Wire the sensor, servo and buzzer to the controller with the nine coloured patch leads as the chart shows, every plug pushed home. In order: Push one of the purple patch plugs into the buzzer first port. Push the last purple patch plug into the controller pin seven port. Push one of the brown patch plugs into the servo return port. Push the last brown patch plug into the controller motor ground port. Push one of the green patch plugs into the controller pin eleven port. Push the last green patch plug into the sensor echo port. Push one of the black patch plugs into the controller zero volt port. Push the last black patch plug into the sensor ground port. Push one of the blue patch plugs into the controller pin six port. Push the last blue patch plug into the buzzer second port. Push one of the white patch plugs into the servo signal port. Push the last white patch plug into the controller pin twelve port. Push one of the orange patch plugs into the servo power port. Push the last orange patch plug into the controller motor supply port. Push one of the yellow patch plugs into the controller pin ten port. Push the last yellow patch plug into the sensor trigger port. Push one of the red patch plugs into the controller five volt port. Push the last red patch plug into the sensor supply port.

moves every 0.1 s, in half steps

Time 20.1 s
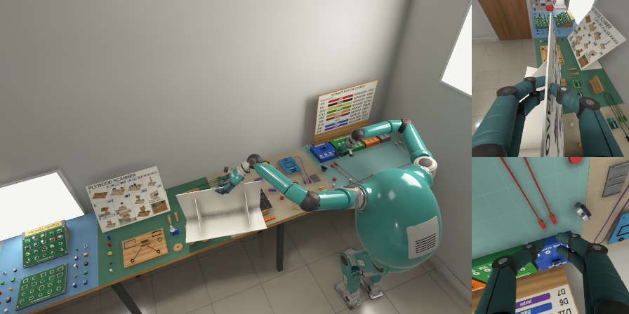C540 R648840632477592530403482482018t500482645i512517647m488517647e735785627 L457769508421561489486500599000t500506644i512490645m488495646e560760472

hold
B499502500
R500500500501500499500 B499506500
L499500499 B499511500
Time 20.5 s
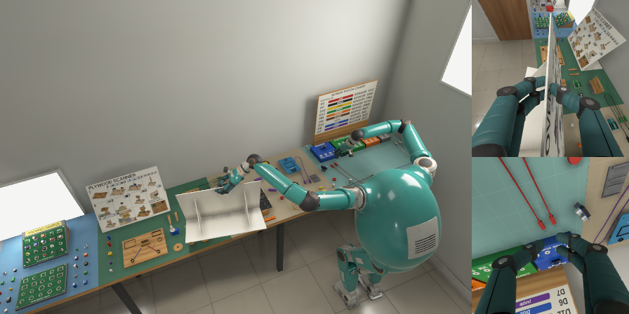C540 R648840632477592531403482482018t500482645i512517647m488517647e734785626 L457768507421560489486500599000t500506644i512489645m488495646e559760471

B498516500
B497520500
B497523500
B497527500
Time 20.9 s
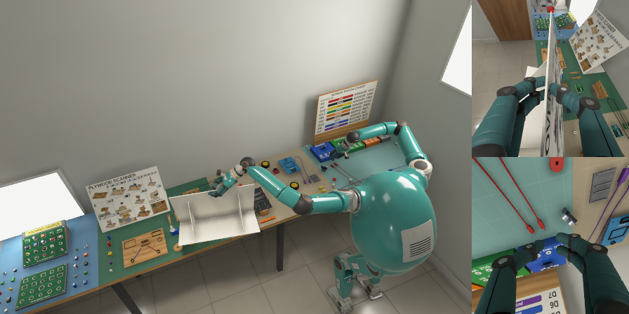C540 R639840627477592531403482482018t500482645i512517647m488517647e726785622 L448769503421560489486500599000t500506644i512490645m488495646e551760468

R500500500 B497530500
B496532500
B495534500
B495536500
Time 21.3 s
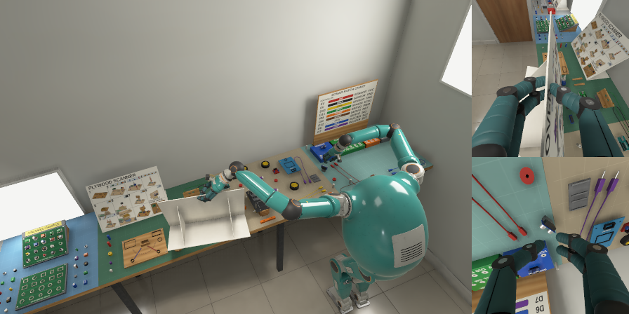C540 R625840621477592531403482482018t500482645i512517647m488517647e714785616 L435769497421561489486500599000t500506644i512490645m488495646e539760462

Lt500474483i500518491m500530480 B496537500
B496537500
B495537500
B495537500
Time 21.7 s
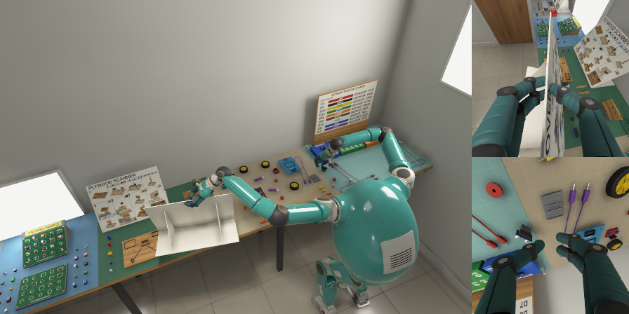C540 R611840614477592531403482482018t500482645i512517647m488517647e699785609 L420769490421561489487500599000t500506644i512489645m488495646e524760455

B496536500
B496534500
B496532500
B496530500
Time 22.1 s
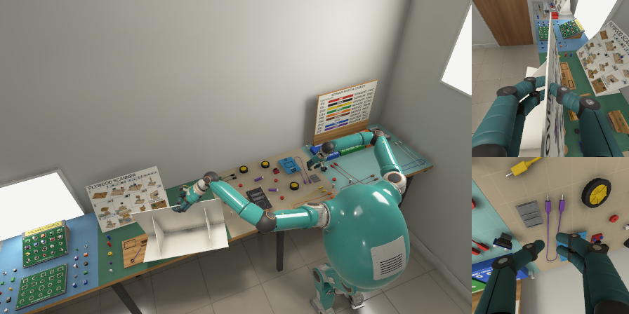C540 R597840608478592531403482482018t500482645i512517647m488517647e685785603 L406769483421561489486500599000t500506644i512489645m488495646e510760448

B497526500
B497522500
B497519499
B498515499
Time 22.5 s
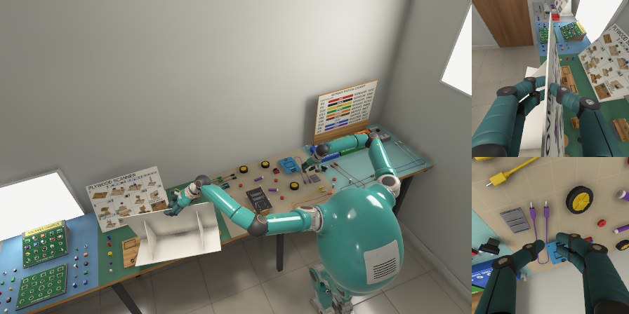C540 R589840603478592531403482482018t500482645i512517647m488517647e676785598 L398769479421561490487500599000t500506644i512489645m488495646e501760444

B499511500
B500506501
hold
hold
